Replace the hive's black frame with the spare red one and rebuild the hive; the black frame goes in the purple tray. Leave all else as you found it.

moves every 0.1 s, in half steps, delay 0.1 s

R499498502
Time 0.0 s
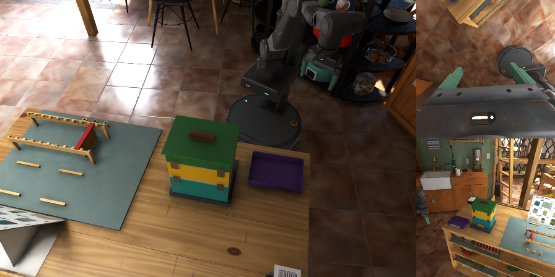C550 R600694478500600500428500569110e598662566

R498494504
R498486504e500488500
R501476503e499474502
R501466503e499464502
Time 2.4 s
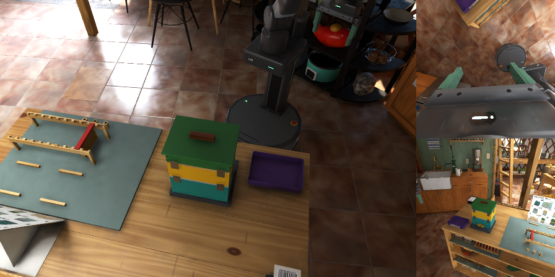C550 R600646478500600500428500569110e598613566

hold
hold
hold
B502499501
B508498504
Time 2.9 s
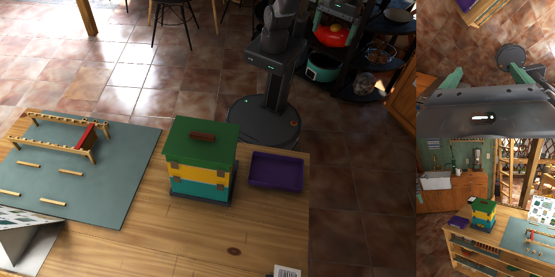C550 R600646478500600500428500569110e598613566

B516496508
B525494512
B533492516
B540490520
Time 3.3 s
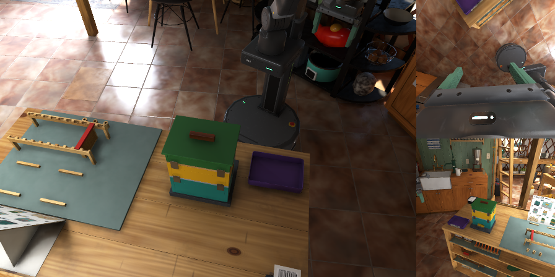C550 R598645473500600500426500567110e592613560

B546488524
B552487527
B557486529
B561485531
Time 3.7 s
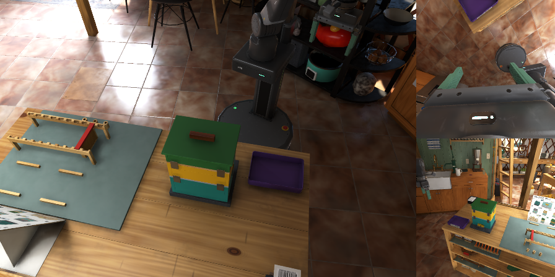C550 R593645459500600500421500561110e581613544

B564485533
B566485533
B567484534
B567484534
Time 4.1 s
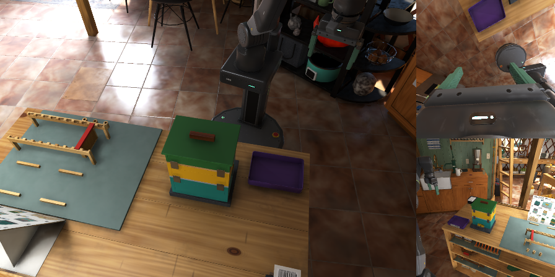C550 R589646439500600500415500553110e568613523

B565485533
B562485531
B559486530
B554487528
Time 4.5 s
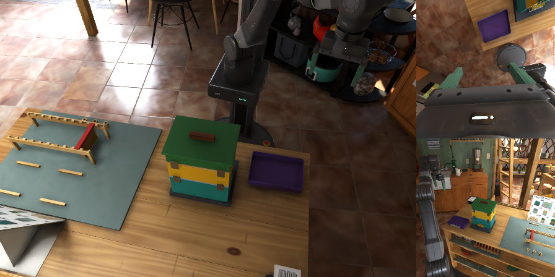C550 R587646420500600500410500544110e557613502

B548488525
B542489521
B535491517
B527493514
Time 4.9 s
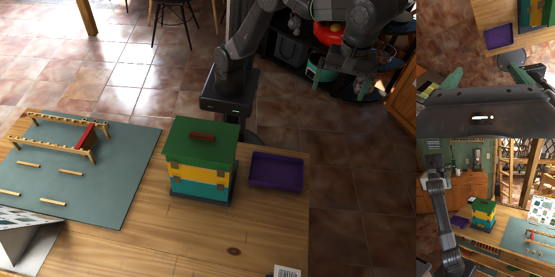C550 R586646405500600500407500537110e551613487

B519495510
B511497506
hold
hold
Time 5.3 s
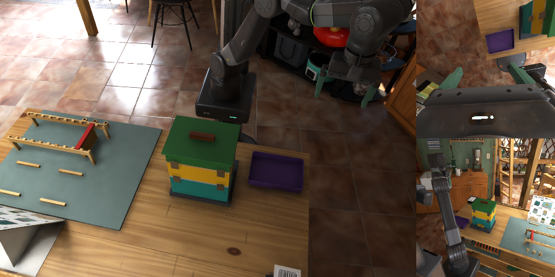C550 R586646401500600500406500535110e550613482

R464504505500498500500
R427512504
R403514503500498500500
R399514506500496500500
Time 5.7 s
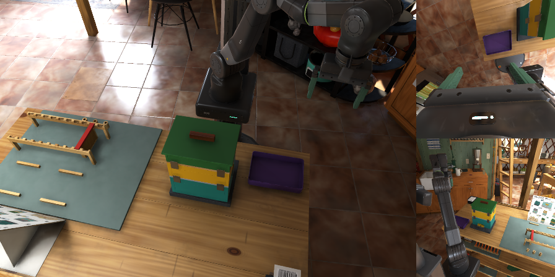C550 R576647402500600500406500534110e542609487

R399516506500496500500
R396516507500496500500
R394516506500496500500
R394514506497496501500
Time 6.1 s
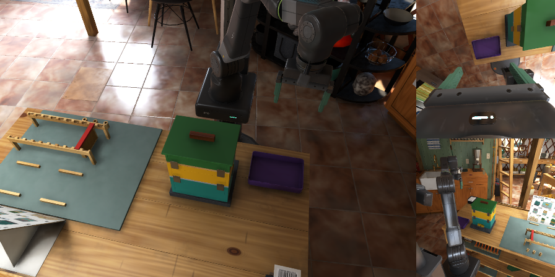C550 R554652403500600501405500531110e532605493

R396516507499496502500
R398516508500496500500
R397516505500496500500
R396516507499496502500
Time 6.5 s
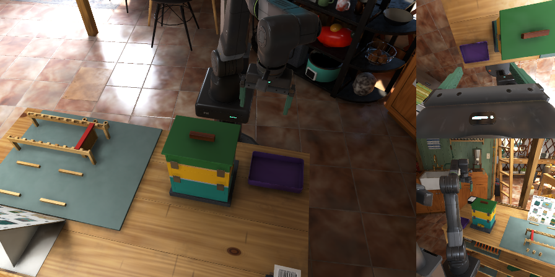C550 R531655404501600500404501528110e524603496

R397516505499496502500
R397516505499496502500
R399516506499496502500
R403516506
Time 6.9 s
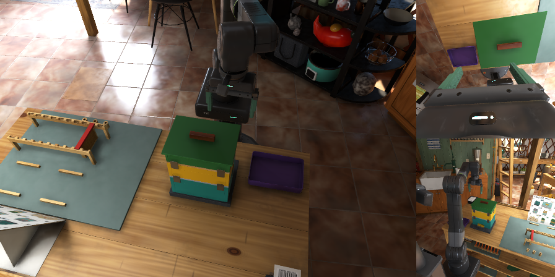C550 R508659404500600500403500525110e518603496

R421512506500498500500
R445508504
R468504502501498503500
R486502502
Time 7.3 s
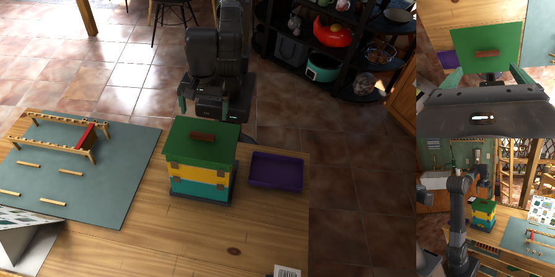C550 R492662405501600500403501523110e515603495

R496500503
hold
hold
hold
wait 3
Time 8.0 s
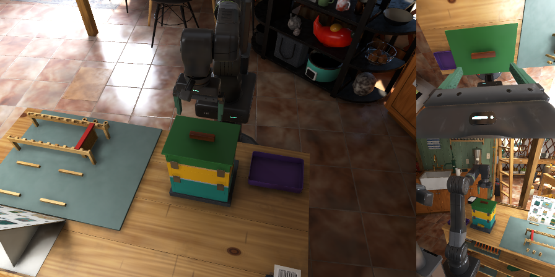C550 R491662405500600500403500523110e515603495

R501498503
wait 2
R503532499498500499486
R504562496
R504546497
R502518501
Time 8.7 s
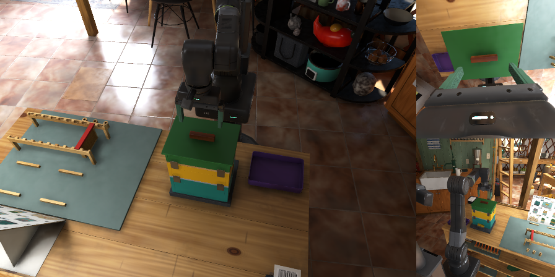C550 R492671404500600500403500523096e515603494

R502534501
R504564497
R502564496
R500544500
